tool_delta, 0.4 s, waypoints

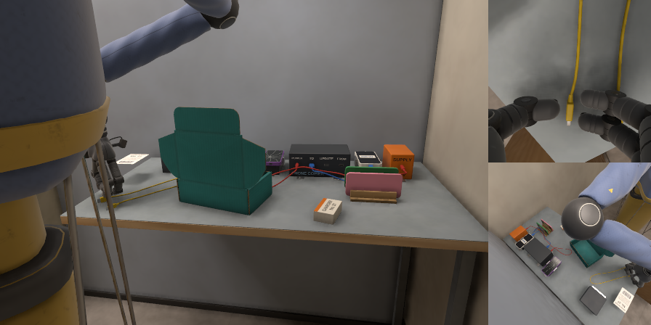R -435 377 920, 2 100 -3, 68 -4 -73, 22, tips 0 -23 159, 15 21 160, -15 21 160. Base. Camera 400, -1 31 95, 100 5 0

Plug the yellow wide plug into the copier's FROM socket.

R500493499486501516489t500505499i500496499m500495499 B500500500
